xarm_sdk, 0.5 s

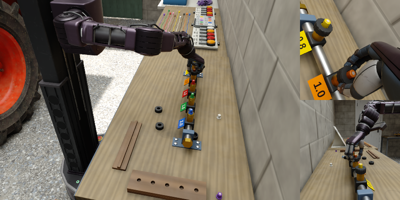R 547 73 951, -1 -1 -100, 86 51 -1, 28, tips 13 19 104, 20 59 105, 5 60 105, -8 34 52, -17 33 47. Base. Camera 512 -911 1495, -15 79 -60, 98 19 0
arm.set_servo_cartesian([546.9, 73.2, 950.6, -179.4, 0.3, 120.7])
arm.set_gripper_position(290)
arm.move_thumb(12.6, 19.5, 104.0)
arm.move_index(20.0, 59.2, 105.0)
arm.move_middle(5.0, 60.0, 104.9)
arm.move_ring(-8.2, 33.6, 52.1)
arm.move_little(-17.3, 33.2, 46.9)
base.move(0.0, 0.0, 0.0)

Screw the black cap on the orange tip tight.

arm.set_servo_cartesian([548.4, 75.1, 950.9, -180.0, 0.3, 60.4])
arm.set_gripper_position(136)
arm.move_thumb(13.3, 27.6, 102.8)
arm.move_index(18.9, 54.0, 104.0)
arm.move_middle(5.4, 54.6, 103.6)
arm.move_ring(-8.2, 33.5, 48.9)
arm.move_little(-17.6, 33.2, 43.5)
base.move(-0.1, 0.1, 0.0)
